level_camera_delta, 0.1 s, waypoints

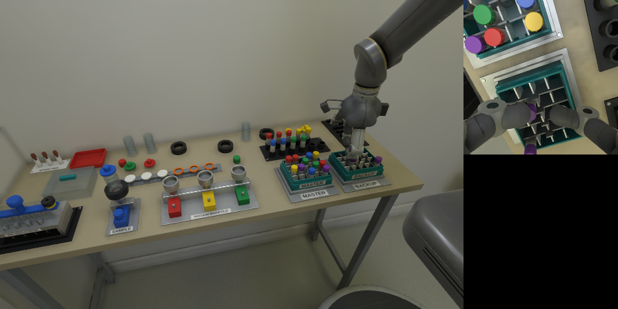R 330 472 602, 1 100 1, 19 -1 98, 19, tips 0 -23 158, 30 123 158, 0 19 160, -30 122 159. Base. Camera 554, -2 62 78, 100 4 0

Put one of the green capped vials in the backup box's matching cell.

R457498543500500500499t500501500i500501499m500500500r500502498
